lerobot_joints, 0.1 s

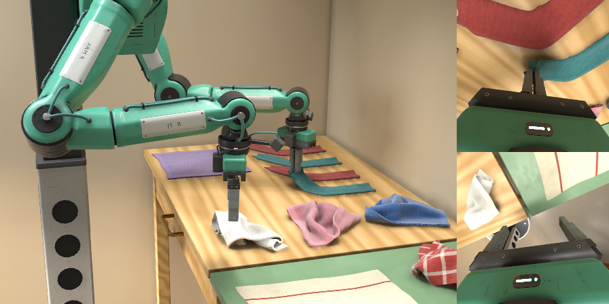R joints -40 26 26 128 36 -96 13, 223 -458 310, -2 1 -100, -25 -97 0, 110. L joints 19 -7 -22 71 2 -91 58, 563 52 197, 0 -1 -100, 58 -82 1, 3. Torso joints 885. Base. Camera -137 -1748 846, 25 92 -30, 97 -26 0
{"right_j1.pos": -39.7, "right_j2.pos": 26.1, "right_j3.pos": 25.7, "right_j4.pos": 128.3, "right_j5.pos": 35.9, "right_j6.pos": -96.4, "right_j7.pos": 12.7, "right_grip.pos": 100, "left_j1.pos": 19.2, "left_j2.pos": -6.5, "left_j3.pos": -21.6, "left_j4.pos": 71.1, "left_j5.pos": 1.7, "left_j6.pos": -90.8, "left_j7.pos": 57.7, "left_grip.pos": 3, "t1.pos": 885.3, "forward.pos": 0.0, "left.pos": 0.0, "turn_left.pos": 0.0}

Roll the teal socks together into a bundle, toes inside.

{"right_j1.pos": -39.7, "right_j2.pos": 26.0, "right_j3.pos": 25.7, "right_j4.pos": 128.3, "right_j5.pos": 35.9, "right_j6.pos": -96.4, "right_j7.pos": 12.6, "right_grip.pos": 100, "left_j1.pos": 21.5, "left_j2.pos": -8.0, "left_j3.pos": -21.6, "left_j4.pos": 72.9, "left_j5.pos": 1.3, "left_j6.pos": -95.4, "left_j7.pos": 58.3, "left_grip.pos": 3, "t1.pos": 885.3, "forward.pos": 0.1, "left.pos": -0.1, "turn_left.pos": 0.0}
